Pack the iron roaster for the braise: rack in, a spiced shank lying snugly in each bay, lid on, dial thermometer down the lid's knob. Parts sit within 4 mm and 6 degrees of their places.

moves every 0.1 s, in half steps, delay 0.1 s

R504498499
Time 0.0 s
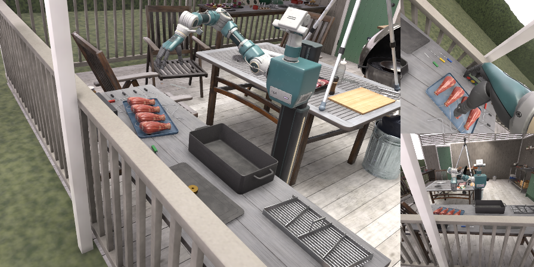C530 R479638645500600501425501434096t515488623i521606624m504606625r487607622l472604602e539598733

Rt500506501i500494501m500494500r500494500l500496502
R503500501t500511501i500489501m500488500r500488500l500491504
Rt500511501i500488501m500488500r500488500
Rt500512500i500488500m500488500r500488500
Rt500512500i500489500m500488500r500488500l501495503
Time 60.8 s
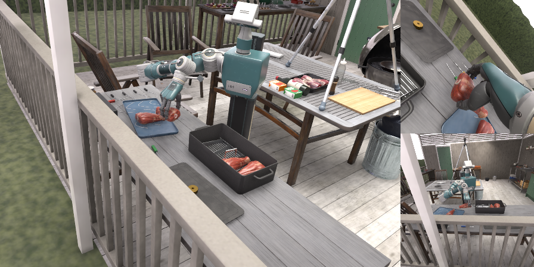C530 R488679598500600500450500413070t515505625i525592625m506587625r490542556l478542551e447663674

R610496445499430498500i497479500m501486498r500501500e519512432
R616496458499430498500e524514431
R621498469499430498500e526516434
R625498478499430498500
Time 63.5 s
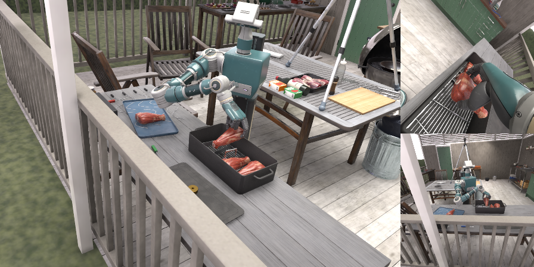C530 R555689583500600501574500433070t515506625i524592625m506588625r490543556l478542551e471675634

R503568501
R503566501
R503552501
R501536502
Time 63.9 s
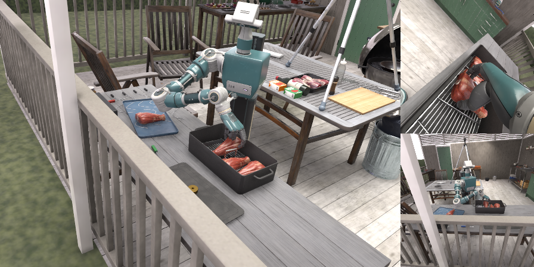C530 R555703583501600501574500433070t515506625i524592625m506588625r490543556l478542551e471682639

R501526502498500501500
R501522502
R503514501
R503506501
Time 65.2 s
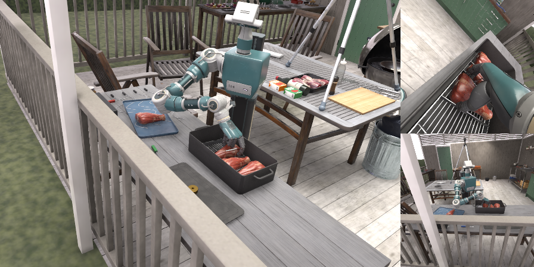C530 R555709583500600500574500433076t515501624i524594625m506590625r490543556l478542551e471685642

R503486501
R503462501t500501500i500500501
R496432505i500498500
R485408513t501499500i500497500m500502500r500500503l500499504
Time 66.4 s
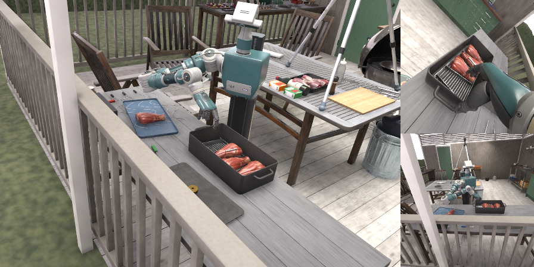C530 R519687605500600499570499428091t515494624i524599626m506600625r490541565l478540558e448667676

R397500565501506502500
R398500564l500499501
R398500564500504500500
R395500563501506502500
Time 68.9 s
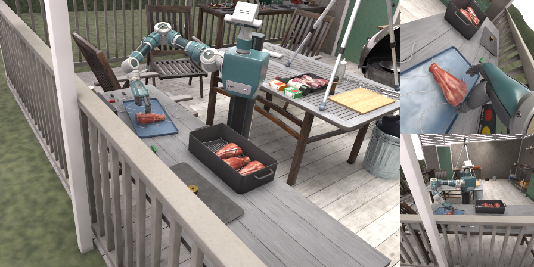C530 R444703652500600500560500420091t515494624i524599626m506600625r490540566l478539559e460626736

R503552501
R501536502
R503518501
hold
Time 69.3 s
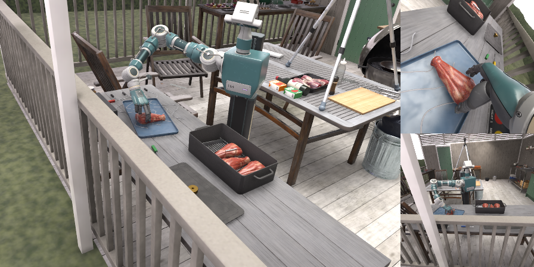C530 R444713652500600500560500420091t515494624i524599626m506600625r490540566l478539559e458628734

hold
Rt500502500i500498500m500497500
Rt500508500i500493500m500492500
Rt500511500i500489500m500488500
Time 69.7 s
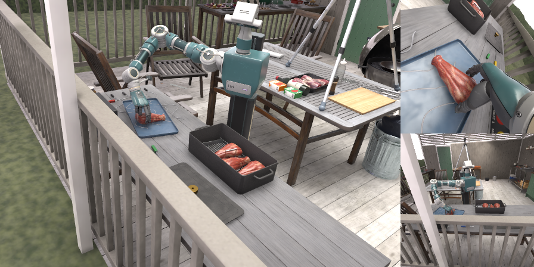C530 R444713652500600500560500420084t515497625i524596626m506596625r490540566l478539559e458628734

Rt500510500i500490500m500488500
Rt500499500i500502500m500500499
Rt500514501i499497500m500496499r500500499l501500499
Rt501529500i499490501m500490499r500500497l501500497
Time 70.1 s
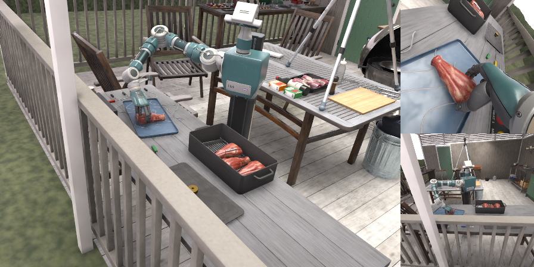C530 R444713652500600500560500420077t515500625i524592626m506592625r490540566l479539559e458628734

Rt502537497i499484500m500484498
Rt502534497i499483500m500483498r500500497l501500497
Rt502533496i499481500m499481498r500500497
Rl501501498
Rr500500497l500500498
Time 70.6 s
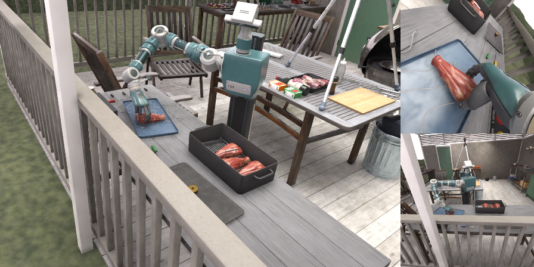C530 R445713652500600500560500420070t515505625i524591626m506590625r490540561l479539555e458628734

Rl500500498
R503496501r500501497l500500498
R503476501
R502448499
R502416499t502533496r500501498l500501499
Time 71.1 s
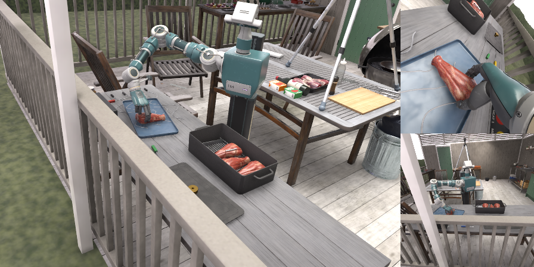C530 R444710652500600500560500420070t515505625i524590626m506590625r490541558l479539552e459626735

R505392497
R517384489
R533390478499498498500r499501499l500501500
R556416458499496498500
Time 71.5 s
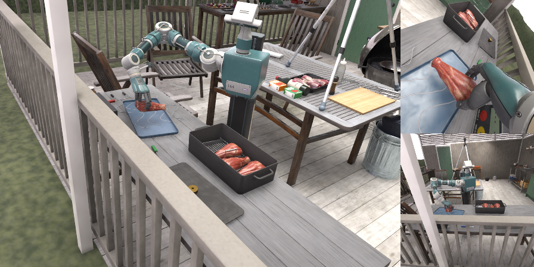C530 R446689650499600500560501420070t515505625i524590626m506590625r490542556l479540551e463623739

R575444443499494498500
R588472431499492498500
R592490426499492498500
R596498424501494497500
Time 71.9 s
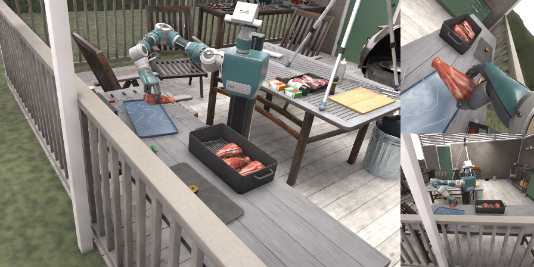C530 R462679638500600500564500423070t515505625i524590626m506590625r490542556l478541551e457628732

R597498425501494497500
R596498428499492498500
R596498428499492498500
R596496428500494500500
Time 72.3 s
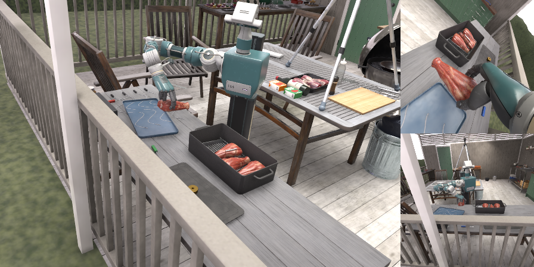C530 R481679622500600500569500427070t515505625i524590626m506590625r490542556l478541551e447647713

R598496427502494499500
R598498427501492497500
R598498427499492498500
R597498430499492498500t501533496i499484500m500483498r500501500l500501500
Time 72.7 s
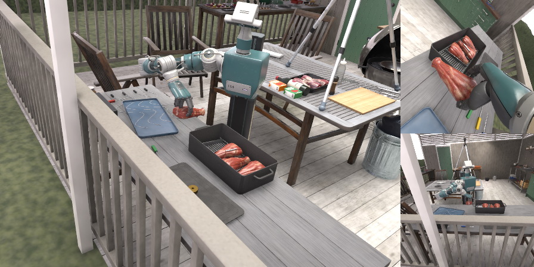C530 R500679606500600500572500431070t515505625i524590626m506590625r490542556l478541551e446663683

R596498431500492500500
R591504434500494500500
R582510440499494498500
R559516458499496498500
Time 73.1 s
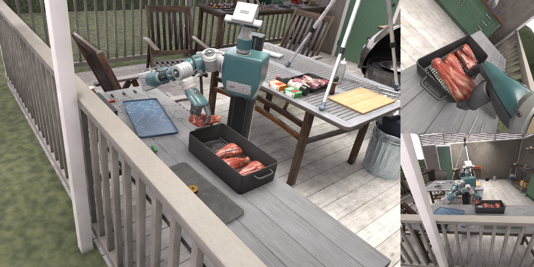C530 R519680591500600500575500434070t514505625i524590626m506590625r490543556l478542551e453669658

R533518478
R514514493
R506508498
R504502499
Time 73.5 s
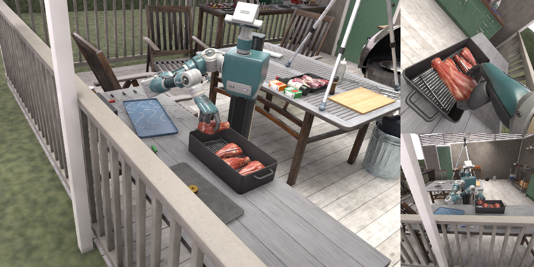C530 R525684587500600500576500435070t514505625i524590626m506590625r490543556l478542551e456671654

hold
R503498501500498500500
R503496501
hold
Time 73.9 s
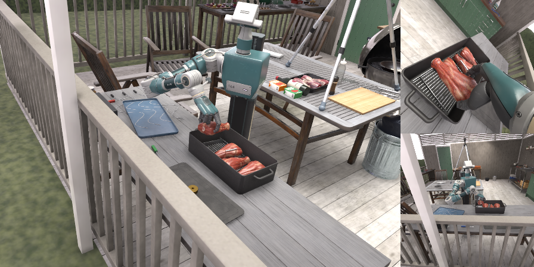C530 R525684586500600500577500436070t514505625i524590626m506590625r490543556l478542551e456671654

hold
hold
R501514502
R499534503500502500500
R499552503
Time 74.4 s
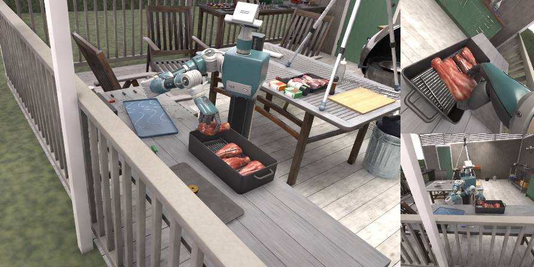C530 R525686586500600500577500436070t514505625i524590626m506590625r490543556l478542551e456673655

R501562502
R501568502
R501566502502500499500
R503552501
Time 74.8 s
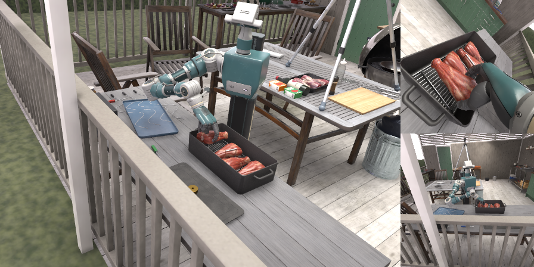C530 R525700587500600500576500436070t514505625i524590626m506590625r490543556l478542551e457679660

R503538501500500500500
R504526502
R502520503
R503512501
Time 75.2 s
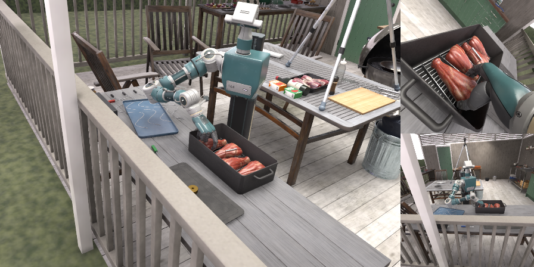C530 R525708587500600500576500436070t514505625i524590626m506590625r490543556l478542551e458682663

R503506501
hold
hold
Rt503533496i499484499
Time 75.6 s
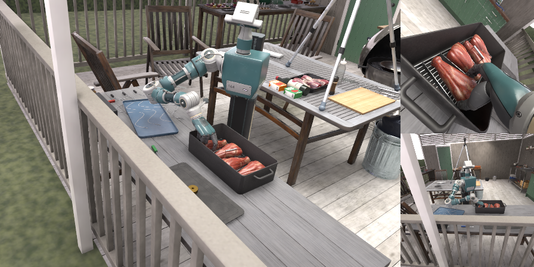C530 R525709587501600500576500436070t514505625i524590626m506590625r490543556l478542551e458682663

hold
R503500501t502525498i499488500m499487499
Rt500509500i500496500m500496500
R503498501t499500500i500501500m500501500
Rt500499500i500501500m500501500
Rt500499501i500501501m500501500
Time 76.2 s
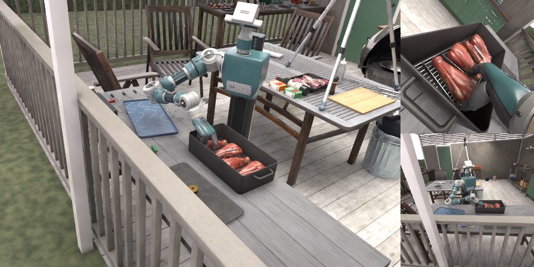C530 R525710586501600500576500436075t514502625i524592626m506592625r490543556l478542551e458682663

Ri500501501m500501500
R501494502
R501474502
R502448499t501495499i500504499m500502500r500497510l501497508
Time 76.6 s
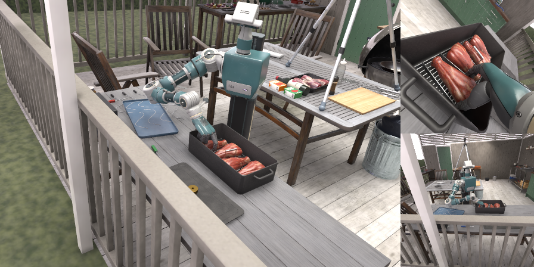C530 R525707587501600500576500435077t514502626i524593627m506593625r490543556l478542551e457681662

R503420486500502500500t501500500i500502500m500499500r500497509
R498404468501506502500t501507501i500498500m500494500r500499504l501499504
R491418436501512502500t500498499i500501499m500498500r500500502l500500502
R487444405500516500500t500501499i500496499m500495500r500500502
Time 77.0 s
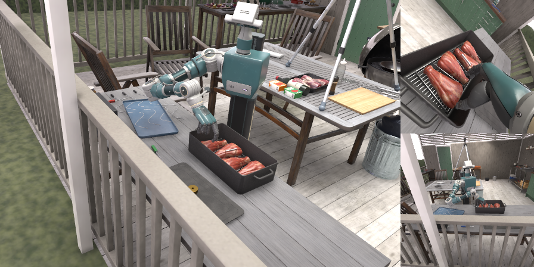C530 R524690579500600500573500432074t515503626i524594626m506590626r490541564l479540558e458674652

R485474387500520500500t500504498i500492499m500495500
R482492384498520501500t500508499i500489500
R481500382498520501500t500509500i500495500m500495500e537478437
R481502382499522503500t500504500i500495500m500495500
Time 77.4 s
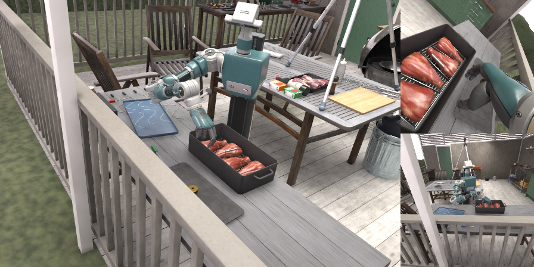C530 R519687555500600501563500422061t515509624i524585625m506585626r490540566l478539559e466669637

R480502381499522503500t500501500i500499500m500499500
R481504382498522501500t500512499i500493500m500494499r500500498l501500499
R481508382498522501500t500501500i500498500m500499500r500499500l501500500
R482516384498520501500t500505500i500496500m500496500r501500500
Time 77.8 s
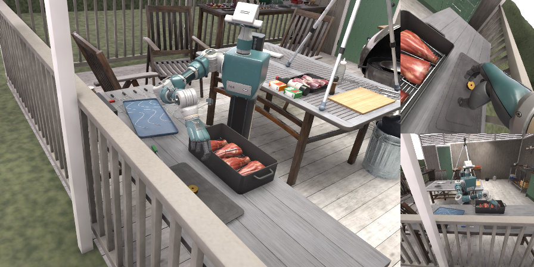C530 R515687529500600501550501413048t515517624i524580625m506580625r490540565l479539559e477663623

R485538399498518501500t500496500i500501500m500501500r500500501l500500501
R488560421497516502500
R492564452
R497554481497504502500
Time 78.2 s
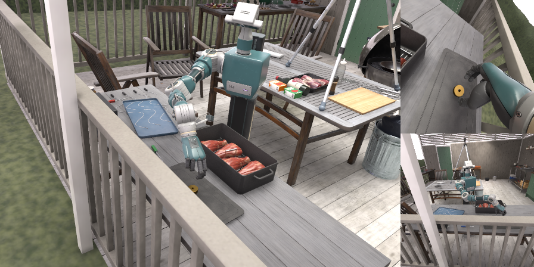C530 R512696512500600501541501409052t515513624i524580625m506580625r490540566l479539560e491660613

R499532498
R501512502
hold
hold
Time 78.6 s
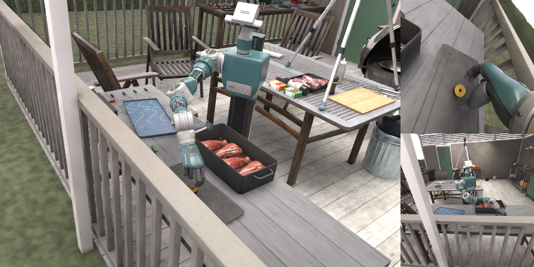C530 R511700511500600500540500408053t515513624i524580625m506581625r490540566l479539560e492662613

R502518499
R499538496
R498550497502500499500
R500550500
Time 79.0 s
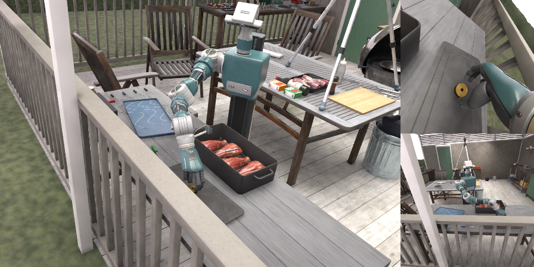C530 R511707510500600500540500408053t515513624i524580625m506581625r490540566l479539560e495664613

R501542502
R502534503
R502518503
hold
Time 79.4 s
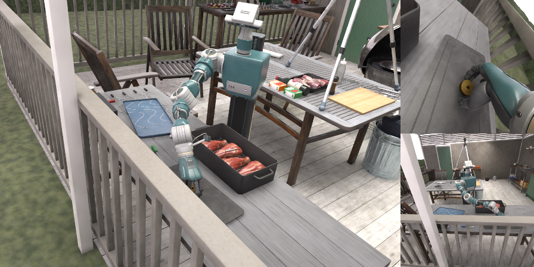C530 R511714510500600500540500408053t515513624i524580625m506581625r490540566l479539560e496667613

hold
Rt500503500i500497500m500497500
Rt500509500i500492500m500492500
Rt500512500i500488500m500488500
Rt500511500i500488500m500488500
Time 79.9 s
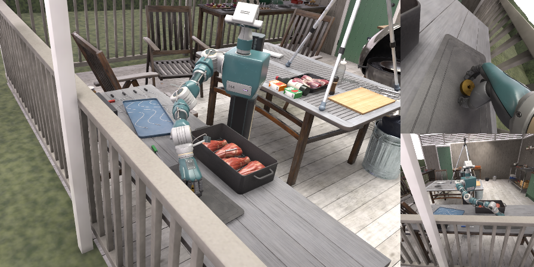C530 R511714510500600500540500408042t515518624i524575626m506575625r490540566l479539560e496667613

Rt500510500i500489500m500489500
Rt500504499i500497499m500498499
Rt501517495i499492497m500494496r500500498l500500498
Rt503529490i498487495m500489494r500500497
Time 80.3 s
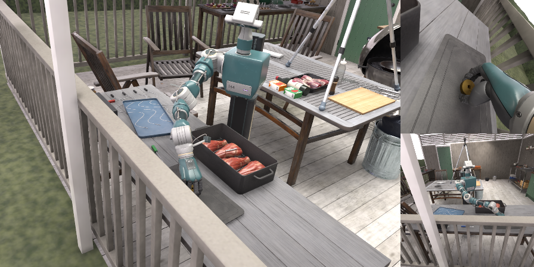C530 R511715510500600501540500408030t515523625i524568626m506568626r490540566l479539560e496667613

Rt503532488i498485495m500487494r500500497l501500497
Rt503532488i497483495m499485495r500500497
Rr500500497l501501497
Rr500500497
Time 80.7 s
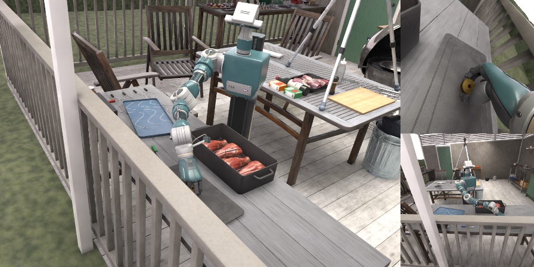C530 R511715510500600501540500408025t515526624i524566625m506566624r490540562l479539556e496667613

Rr500500497l500500498
R502490499r500501497l500500498
R502470499
R502442499r500501498l500501498
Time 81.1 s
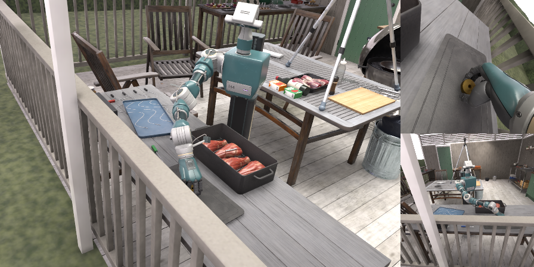C530 R511715510500600501540501409026t515526624i524566625m506565625r490541559l479540553e496667613

R503402498498500501500e489450491
R508372502498500501500
R511356509t503530489i498484495r500501499l500501499
R515368519501500502500
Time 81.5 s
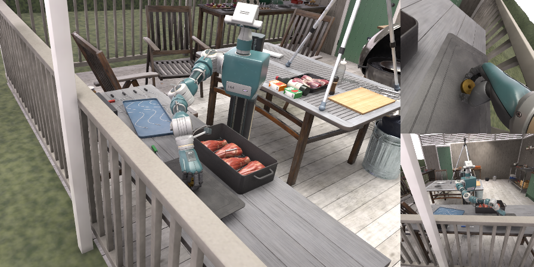C530 R511698510500600502540502408026t515525624i523567625m505566625r490541557l478541552e492658612

R527388537501502502500
R543416560501504502500t503529489m500487494r499501499
R554444577501504502500
R561464584500504500500t503529490e460512527
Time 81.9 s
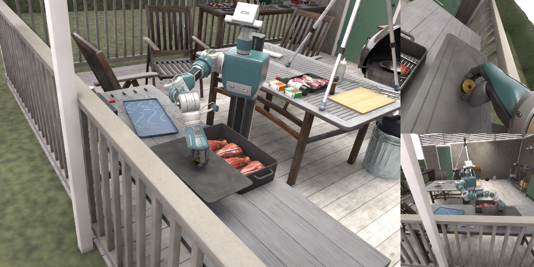C530 R517680519499600503538503408026t515525624i523567625m505566625r490542556l478542551e484656616

R565480586500504500500e466520528
R565484586501504502500r500501500e475520524
R565486586503506501500e482518519
R565484586e486512514
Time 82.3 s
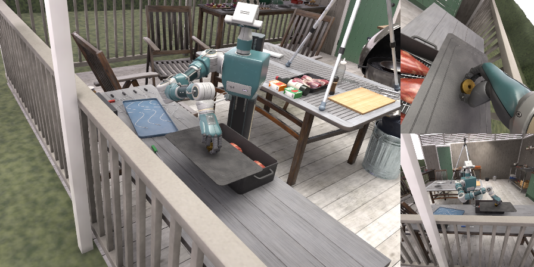C530 R530679537498600503535504406026t515525624i523567625m505566625r490543556l478542551e478661622

R566486588500504500500e491512511
R565488586500504500500e496512508
R564492585501506502500e501510502
R560500578e506512498
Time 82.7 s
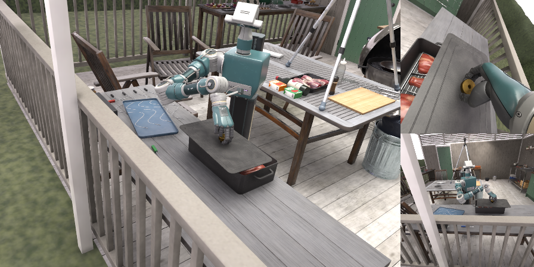C530 R543679556499600503532503405026t516525624i523567625m505566625r490543556l478542551e477664624

R545506556500502500500e504512499
R527510533500502500500e501510502
R512506514e503508501
R506498506e500502500
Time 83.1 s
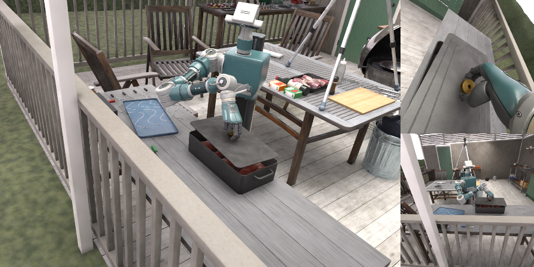C530 R551683566499600503529504404026t516525624i523567625m505565625r490543556l478542551e477667625

Re500498500
R504488502
hold
hold
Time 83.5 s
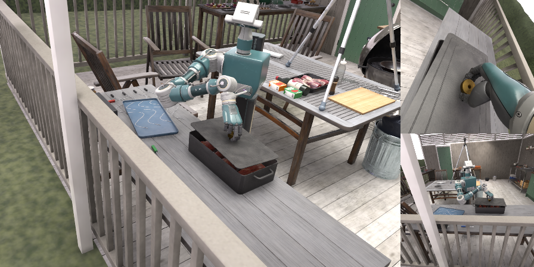C530 R551684567499600504529504404026t516525624i523567625m505565625r490543556l478542551e477667625

R504488507500492500500
R508490512499486498500
R507498510497488499500
R504506507497494499500
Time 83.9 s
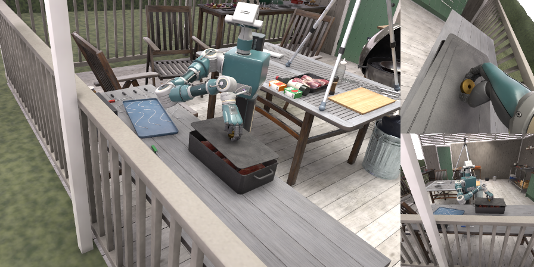C530 R552684568499600503535504406026t516525624i523567625m505565625r490543556l478542551e477668626

R502510503
R502512503
R501512502
R503510501
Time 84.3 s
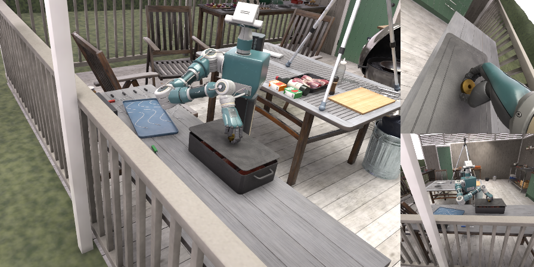C530 R552689568499600503537503407026t515525624i523567625m505566625r490543556l478542551e476671628

R503508501
R504506502
R502500503
R502500503
